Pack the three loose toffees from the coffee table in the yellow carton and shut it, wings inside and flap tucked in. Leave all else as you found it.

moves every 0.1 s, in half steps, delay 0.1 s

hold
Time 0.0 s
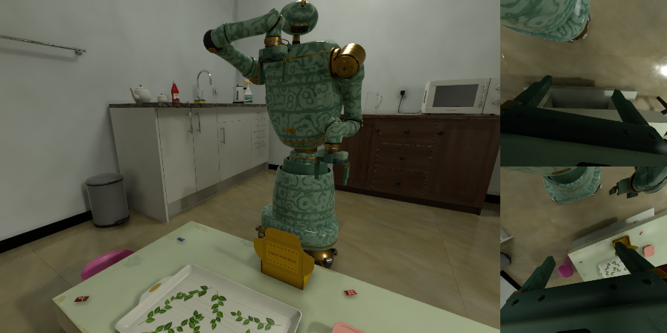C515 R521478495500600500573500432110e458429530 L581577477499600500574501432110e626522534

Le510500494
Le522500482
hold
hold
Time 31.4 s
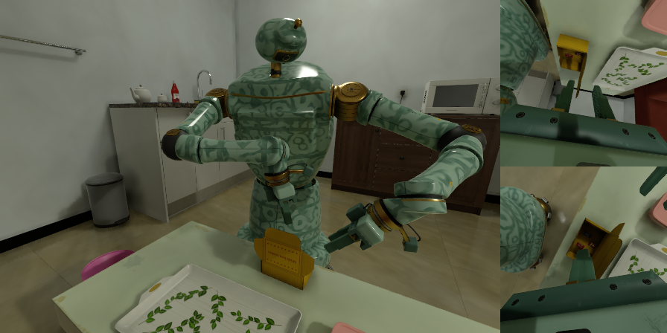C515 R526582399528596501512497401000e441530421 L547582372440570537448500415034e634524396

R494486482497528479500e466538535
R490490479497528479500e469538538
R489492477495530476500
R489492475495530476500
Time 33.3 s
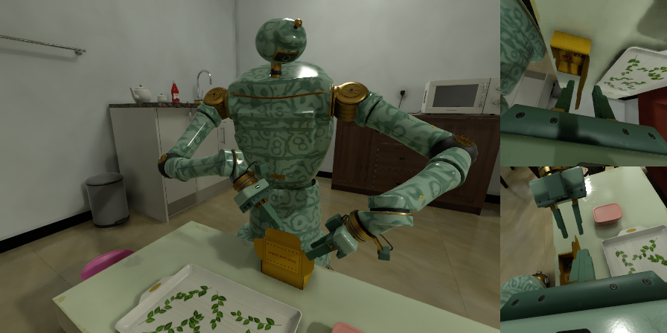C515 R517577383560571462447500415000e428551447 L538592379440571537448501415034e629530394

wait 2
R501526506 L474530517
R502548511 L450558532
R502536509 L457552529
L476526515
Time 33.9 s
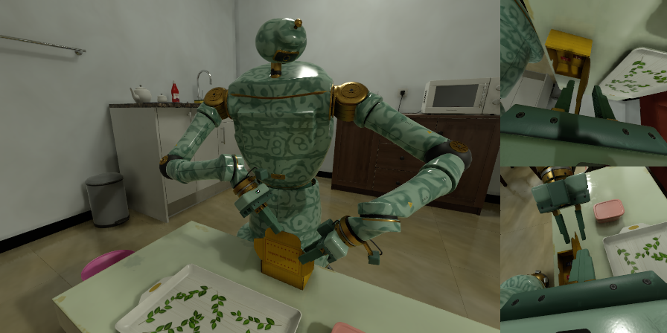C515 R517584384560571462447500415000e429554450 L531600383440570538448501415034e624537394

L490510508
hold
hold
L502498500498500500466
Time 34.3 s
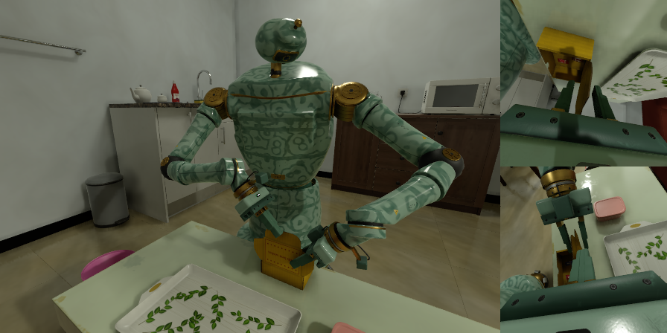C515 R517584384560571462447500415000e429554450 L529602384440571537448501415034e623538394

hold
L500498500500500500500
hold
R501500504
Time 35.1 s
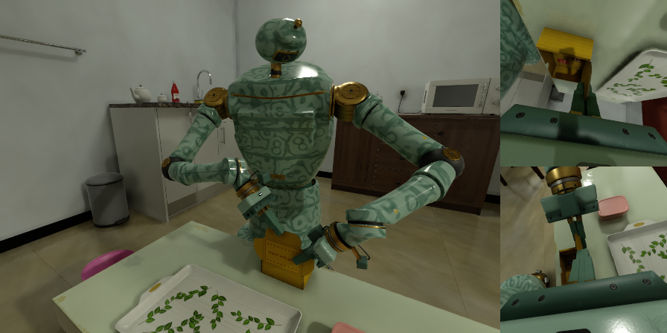C515 R520585389560571462447499415000e430556452 L529602384440571537448500415001e623538394

R518530529
R518532529
R512526519
R501522504
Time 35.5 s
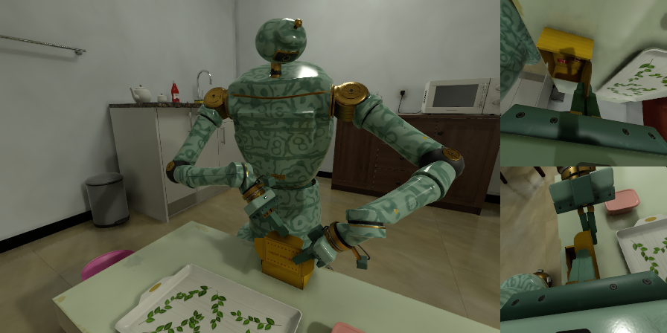C515 R524591394560570462447500415000e432559456 L529602384440571537448500415001e623538394

R497516497
R492504500
R474466515
R452438524
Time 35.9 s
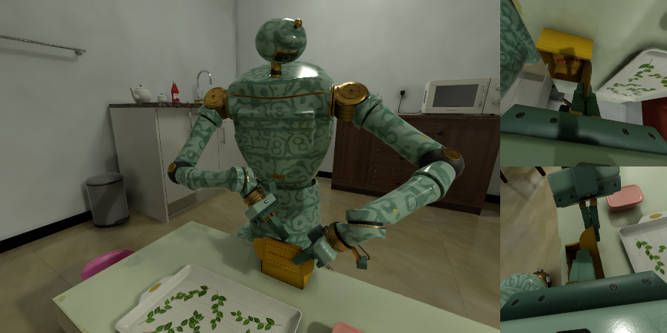C515 R523592395560571462447500415000e430558457 L529602384440571537448500415001e623538394

R430458509
R415500487500500500530
R407528477
R413540479
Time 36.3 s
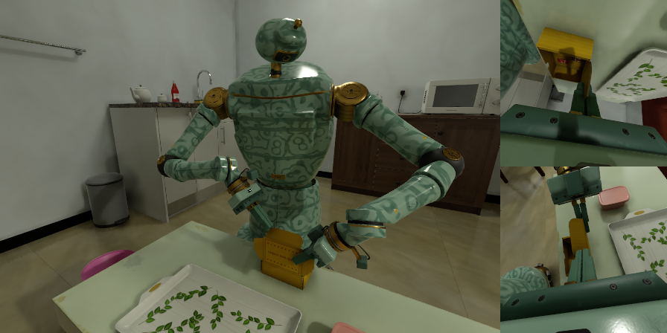C515 R507587395560571462447500415029e417552463 L529602384440571537448500415001e623538394

R448558486
R484570498500502500500
R509548516
R518516529500500500500
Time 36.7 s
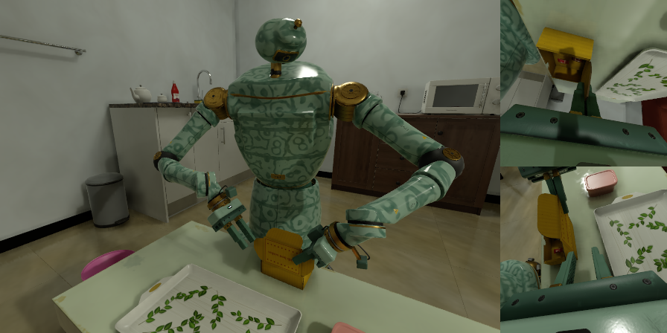C515 R497600393560571462446500416030e417553468 L529602384440571537448500415001e623538394

R525500528
R530498521
R535498510
R533498499
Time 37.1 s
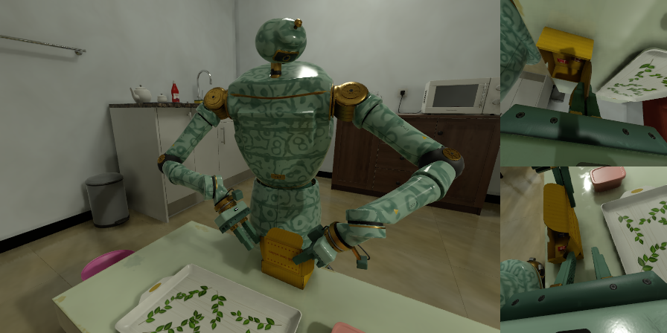C515 R503601398560571462446500416030e419556469 L529602384440571538447500415001e623538394

R533498489500496500500
R530498484500490500500
R521498486
R512498492500496500500
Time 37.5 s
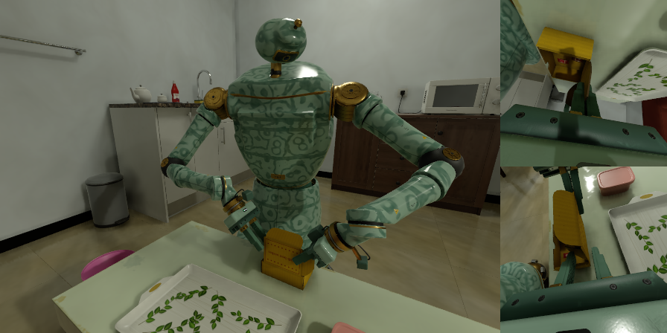C515 R510601396561571465450500413030e423557464 L529602384440571537448500415001e623538394

hold
hold
hold
R500500500498500500470
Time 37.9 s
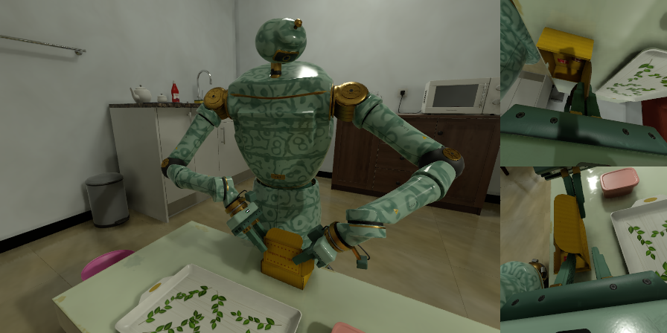C515 R510601395562571465451500413030e424557463 L529602384440571537448500415001e623538394

hold
R500498500500500500500
hold
L500498500500500500529
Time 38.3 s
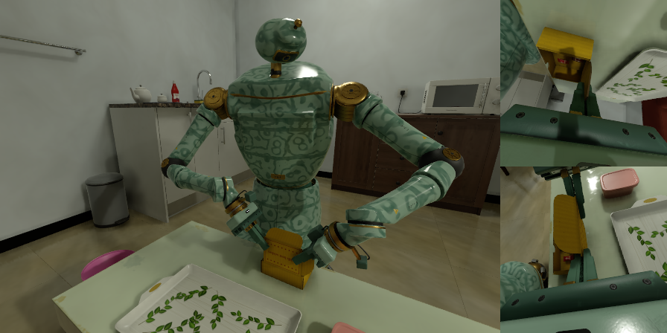C515 R511601395562571465451500413002e424557463 L529602384440571537448500415001e623538394

hold
hold
R500500500
L511488494
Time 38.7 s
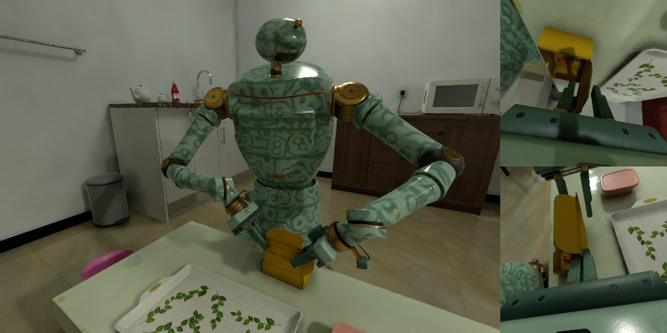C515 R511601395562571465451500413002e424557463 L529602384440571537448500415030e623538394

L531464482
L544448475
L547444474
L525458462
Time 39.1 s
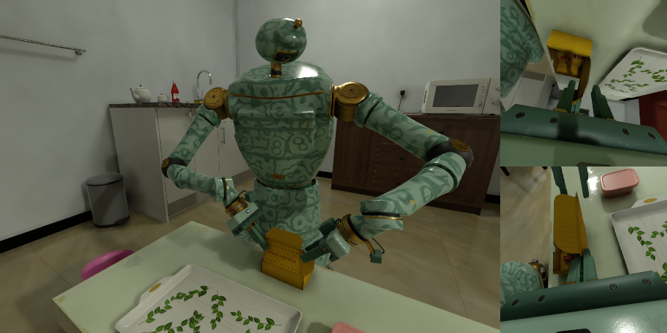C515 R511601395562571465451500413002e424557463 L537592379440571537448500414030e629531395

L488480442
L470516448
L478556479
L498560510
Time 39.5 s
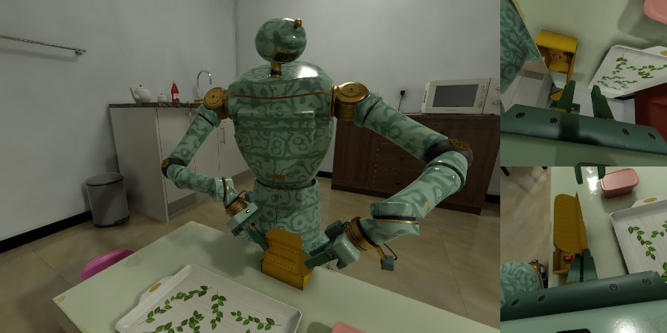C515 R510601395562571465451500413002e424557463 L534596370440571537448501415030e622534391

L514532530
L518508539e526490514
L510500537
L498500534
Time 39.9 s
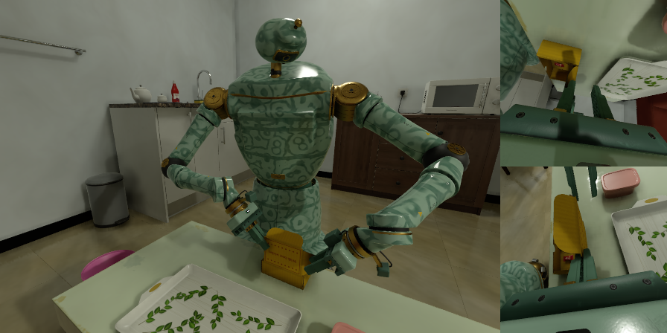C515 R511601395562571466452500412002e424557463 L536600376439571537448500414030e626534394

L489500532
L479500528500504500500
L472500525500508500500
L472498516500508500500
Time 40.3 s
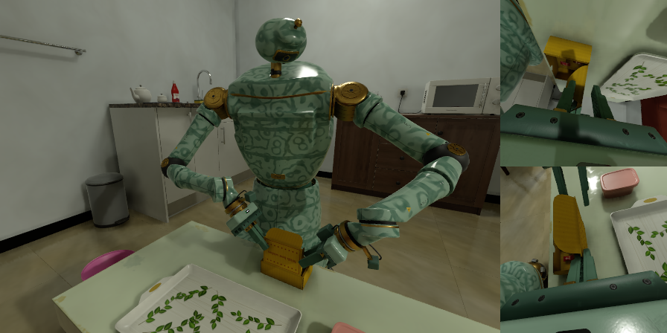C515 R510601395562571465451500413002e424557463 L532600383441571538446500416030e624536394

L482498508500506500500
L491498504
hold
hold
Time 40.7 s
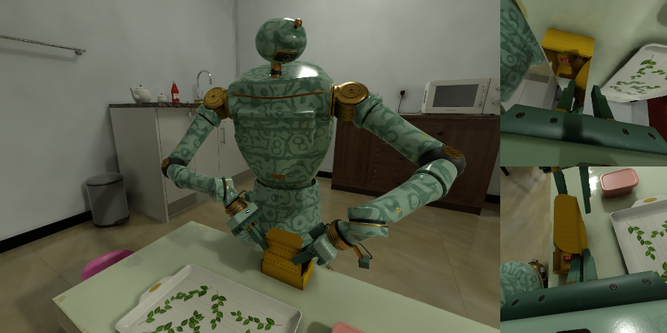C515 R510601395562571465451500413002e424557463 L530600384442571540443500418030e622537393

L500498500500500500470
hold
hold
hold
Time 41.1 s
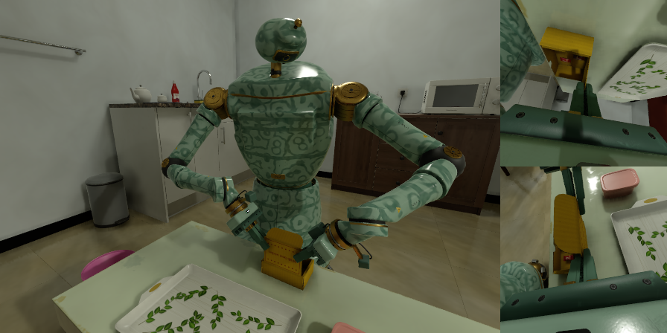C515 R511601395562571465451500413002e424557463 L530600384442571540443500418003e622537393

hold
hold
R500498500500502500540
R500498500500502500540
R500498502500500500540
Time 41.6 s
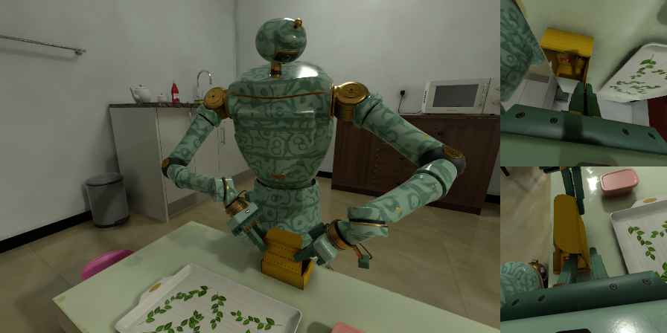C515 R511601395562571465451500413042e424557463 L530600384442571540443500418003e622537393

R500500502500500500528
R500500500
hold
R506504510502502502538
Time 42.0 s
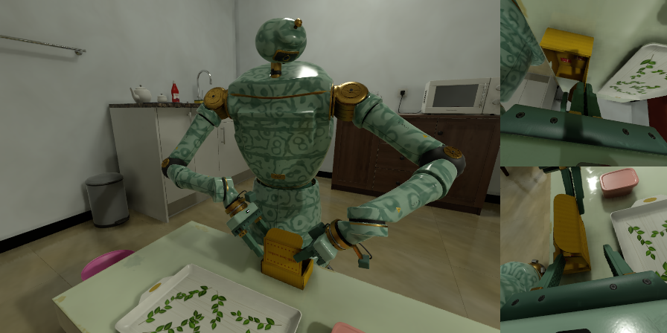C515 R510601395562571465451500413070e424557463 L530600384442571540443500418002e622537393

R514518530503504507500
R520528541504506509500
R519530543506506510500
R517540534505506507500
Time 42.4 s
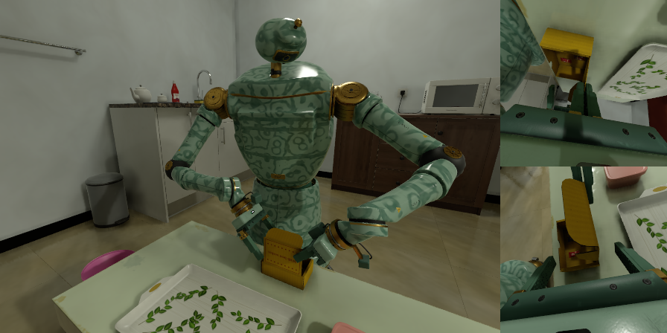C515 R514606402556575465447500415108e427561467 L530600384442571540443500418002e622537393

R509562516
R501564504
R500540502
R500516502
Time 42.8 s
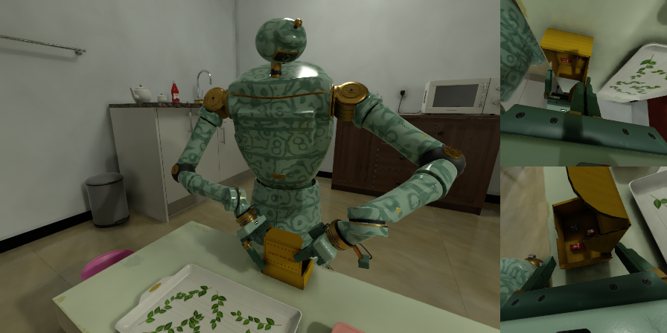C515 R515618404555576465446500416108e431564470 L530600384442571540443500418002e622537393

hold
R500500500
R500500500500500500475
hold
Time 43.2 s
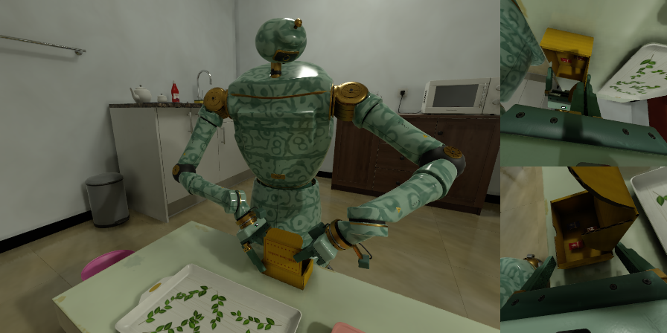C515 R515619405555576465446500416093e431564470 L530600384442571540443500418002e622537393

hold
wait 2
R500498502500500500495
hold
hold
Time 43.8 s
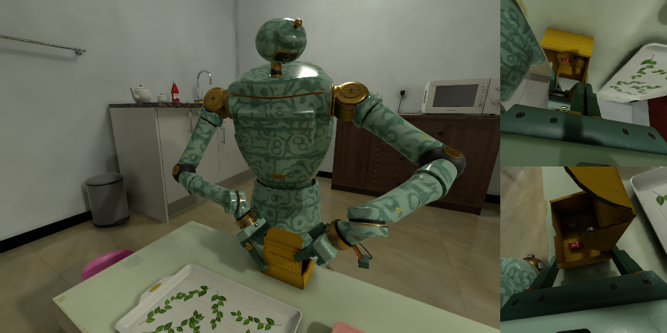C515 R515619405555576465446500416088e431564470 L530600384442571541443501418002e622537393

L500500500500500500540
L500500500500500500540
L500498502498498500540
L500498502498498500533
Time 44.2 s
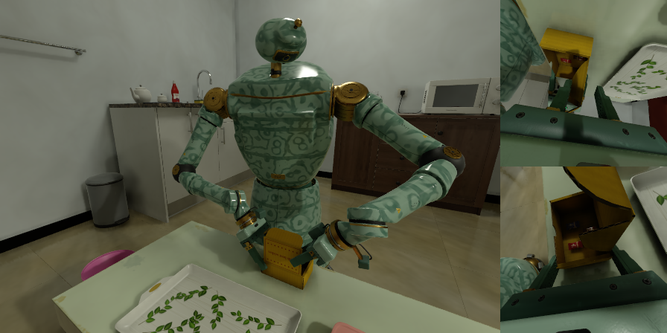C515 R515619405555576465446500416088e431564470 L530600384442571540443500418057e622537393

L502498500500500500500
hold
L501498506
L502494537504494493500
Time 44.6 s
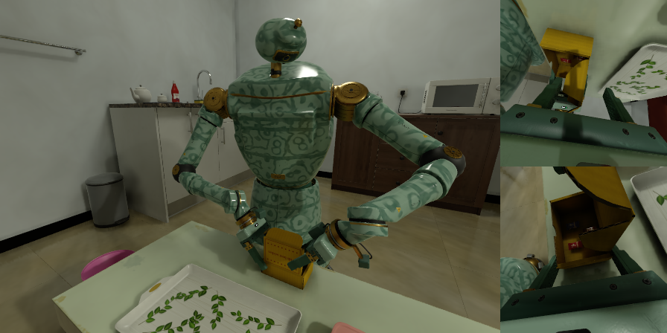C515 R515619405555576465446500416088e431564470 L530600384442571540443500418076e623536393

L503488568509490486500
L500490572510492482500
L499498561513498480500
L499506549513502480500
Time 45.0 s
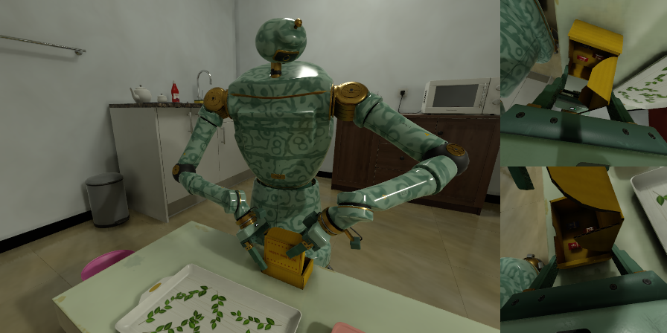C515 R515619405555576465446500416088e431564470 L530598398449575543449514415076e624535393

L502510539512502482500
R500498498 L502514529509502488500
L504514519506502493500
R500498500500500500500 L501512504500502498500
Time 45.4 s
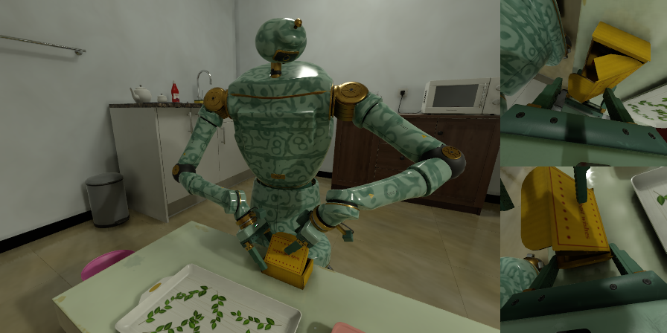C515 R515619405555576465447500415088e431564470 L531601404457576548450524417076e621537392

R500498500 L495508493496502501485
L492508488490500506500
L490506488483500511480
L492506488477500513500
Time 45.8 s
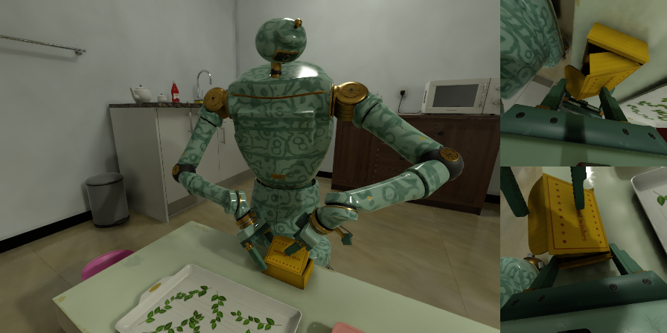C515 R515619404555576466447500415088e431564470 L529603402454578543448516416044e622538393

L496508491474500515489
L500512498474500517500
L503516503474498517500
L505518507472500516500
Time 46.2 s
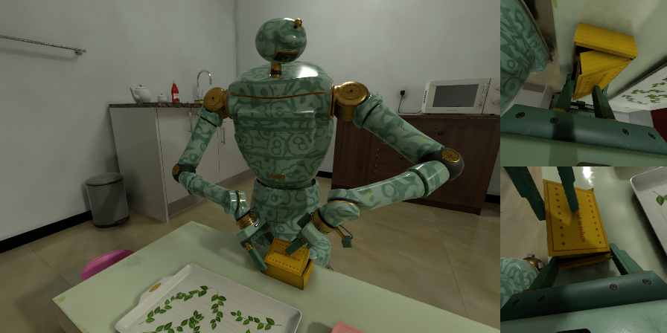C515 R515619404555576465446500416088e431564470 L529606402445579528448493415033e627539398

L505516507474500515500
L506508510483500511500
L509502514
L512502519
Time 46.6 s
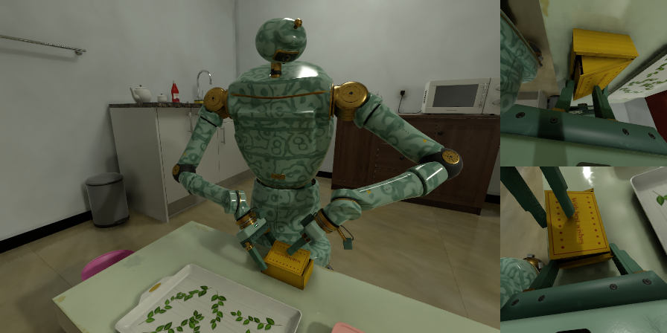C515 R515619404555576465446500416088e431564470 L530608404438577517449478417033e631540404

L512504521
L511514517
L506522511
L503522507
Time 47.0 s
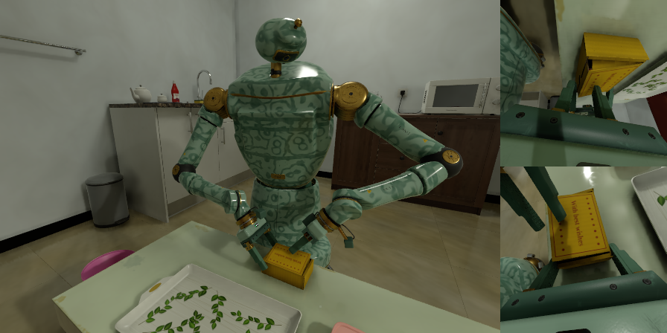C515 R515619405555576466447500415088e431564470 L532610407438577517449478417033e632540406

L502518502
L502512502
hold
hold
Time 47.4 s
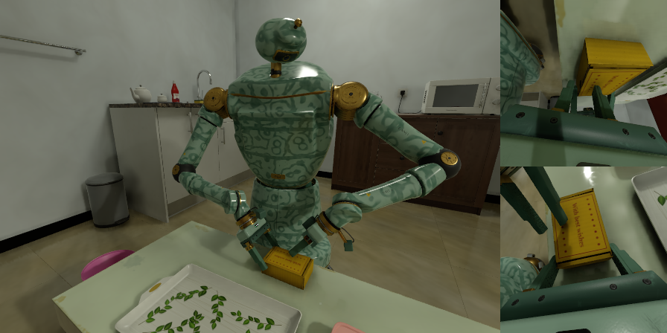C515 R515619405555576466447500415088e431564470 L532612407438576517449477417034e632541406

hold
hold
hold
hold
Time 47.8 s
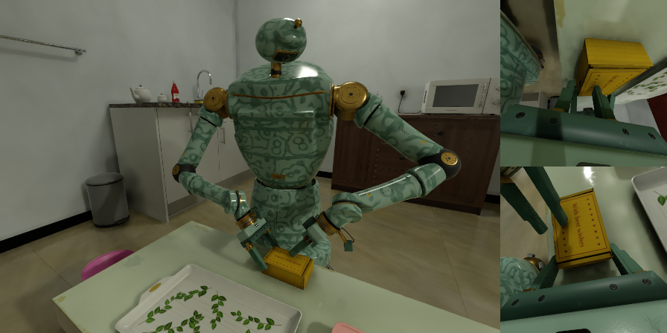C515 R515619405555576466447500415088e431564470 L532612407438576517449477417034e632541406

hold
hold
hold
R500498500500502500518 L508484500
L518460494503500497526
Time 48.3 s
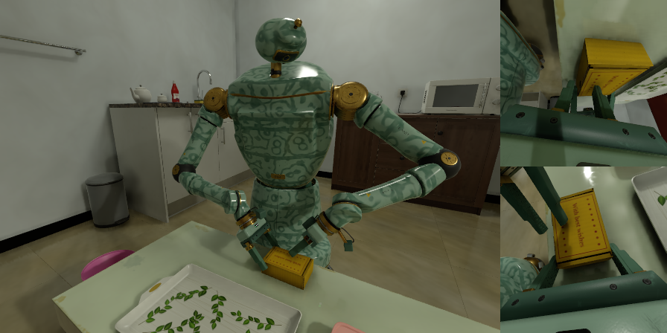C515 R515619405555576466447500415089e431564470 L532612407438576517449477417033e633540406

L528440475
R497492503 L539434462
R483458511 L547442455
R469422520e448470503 L546454457
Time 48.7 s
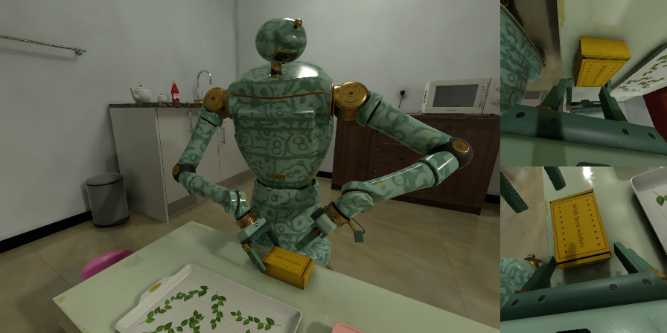C515 R514617405555576465446500416106e429563471 L540599401439577517449479417060e640528404

R461406526500498502500 L528472474
R464410525
R478444516
R492480507 L500500500
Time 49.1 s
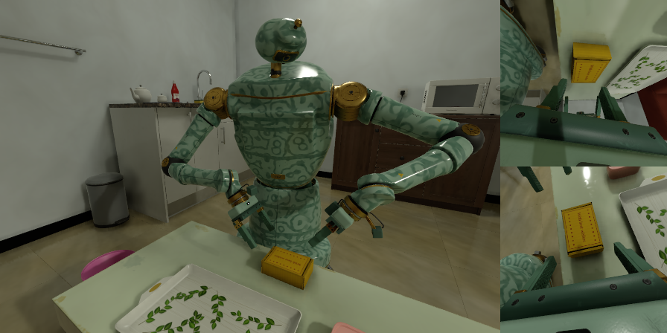C515 R507598410554576465446499416106e419556471 L545595396439577518449479417060e642524405

hold
hold
hold
hold
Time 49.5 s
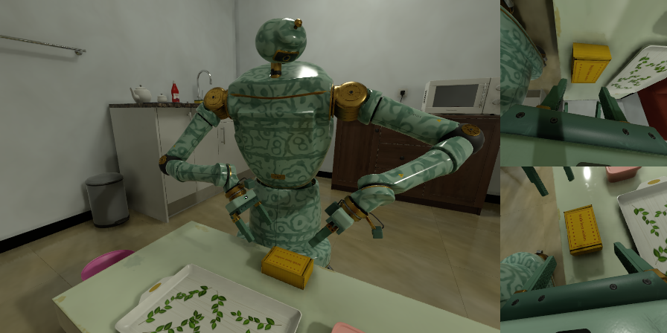C515 R507597410554576465447500416106e418556471 L545595396439577518449479417060e642524405

hold
hold
hold
hold
